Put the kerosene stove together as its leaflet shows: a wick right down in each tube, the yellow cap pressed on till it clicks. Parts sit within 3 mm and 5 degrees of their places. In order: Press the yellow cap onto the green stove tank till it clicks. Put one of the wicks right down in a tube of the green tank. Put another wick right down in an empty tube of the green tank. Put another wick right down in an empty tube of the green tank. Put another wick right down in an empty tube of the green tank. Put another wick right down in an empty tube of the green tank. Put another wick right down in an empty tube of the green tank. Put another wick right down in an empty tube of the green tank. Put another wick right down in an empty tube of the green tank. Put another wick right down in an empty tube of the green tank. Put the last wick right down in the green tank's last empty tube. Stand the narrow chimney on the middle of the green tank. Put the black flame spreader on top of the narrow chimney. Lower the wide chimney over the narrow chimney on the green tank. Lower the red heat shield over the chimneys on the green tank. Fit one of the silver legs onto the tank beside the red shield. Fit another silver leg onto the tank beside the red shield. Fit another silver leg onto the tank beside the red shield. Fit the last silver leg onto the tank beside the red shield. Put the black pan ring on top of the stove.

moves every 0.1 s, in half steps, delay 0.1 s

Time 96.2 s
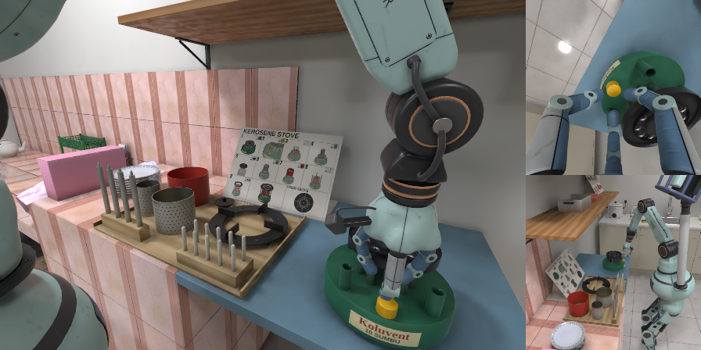C518 R545565326507599514545484588035t500475646i522513647m478513646e488436317

R434468542497510505500t500499500
R424476553495512504500
R418478559494514506500
R417478560496514507500
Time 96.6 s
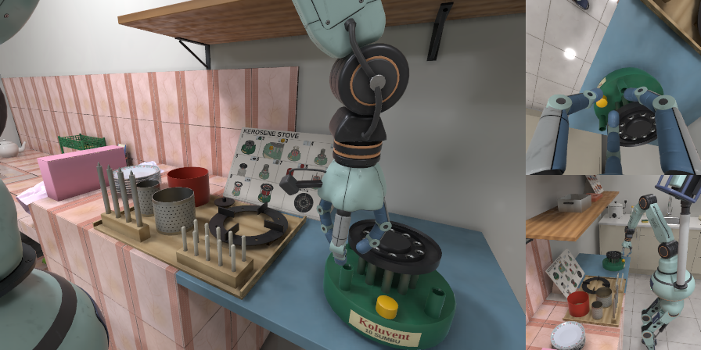C518 R530558336506599510553488584036t500474646i522514647m477513646e475426321

R419480561496514507500
R419482564494514506500
R420488567494514506500
R420496570496516507500
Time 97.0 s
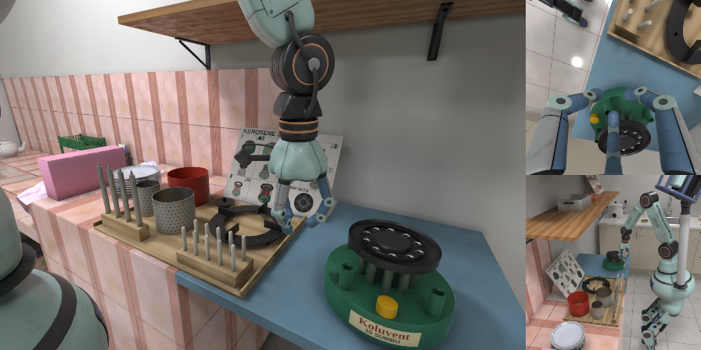C518 R512553349503600505562494578036t500474646i522514647m477513646e463420327

R425502570496514507500
R429506568497512505500
R432508563498510503500
R448512547498508503500
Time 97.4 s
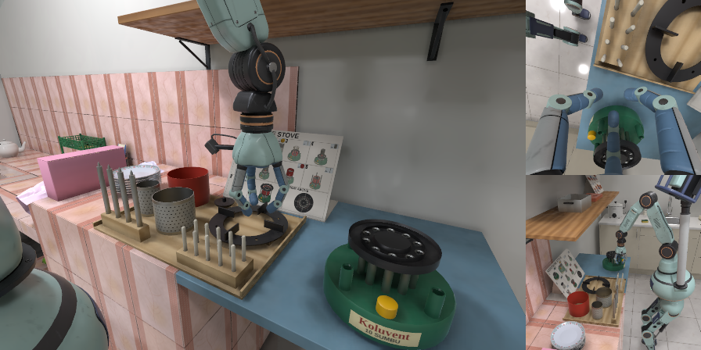C518 R495554364501600501570498572036t500474646i522514647m477513646e455419333

R467516531
R485522516
R497524505
R500520500
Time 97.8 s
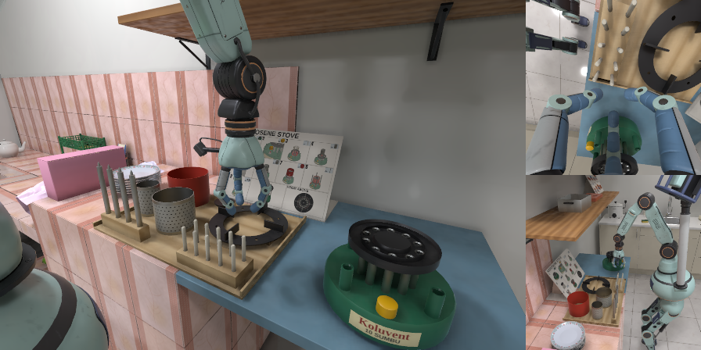C518 R488558370500600500572500570036t500474646i522514647m477513646e454421338

R500510500
R500504500
hold
hold
R501508498t500504500i496497500m504498500
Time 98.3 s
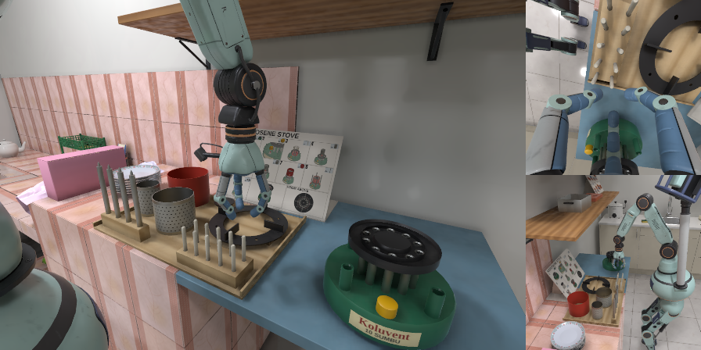C518 R488560370500600501571500570036t500474646i522514647m477513646e455422339

R501516498
R502526497t500504500i496497500m504497500
R502538497t500504500i496497500m504497500
R502554497t500504500i496497500m504497500
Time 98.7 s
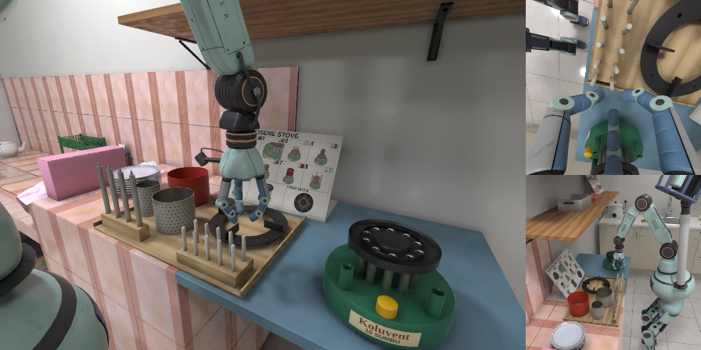C518 R489563370500600501571500570028t500478646i519511647m481511646e457424341

R501564498t500504500i495497500m504498500
R501554498t500504500i495498500m504498500
R500530500t500504500i495498500m504498500
R500512500t500504500i495497500m504498500
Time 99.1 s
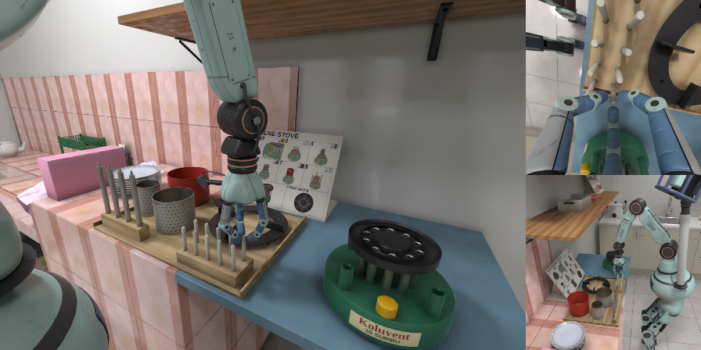C518 R489575369499600500571500570018t500483646i514508647m485509647e464431348

R500504500t500504500i496497500m504497500
R500500500500502500500t500504500m504497500
R500500500t500501500i498499499m501499499
Rt500503498i494497496m505497497
